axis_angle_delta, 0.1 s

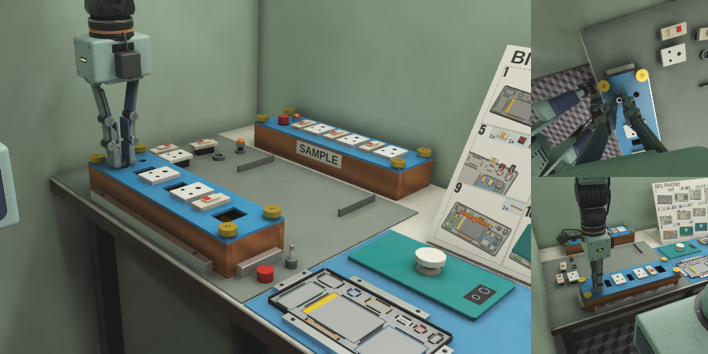R 355 162 880, 0 1 -100, 100 0 0, 13. Base. Camera -69 -619 1200, 64 67 -38, 73 -68 2

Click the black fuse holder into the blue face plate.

position: 0.0 0.0 0.2; rotation: 0.67 0.51 -0.54 0.2; gripper: 2.7
base: 0.0 0.0 0.0
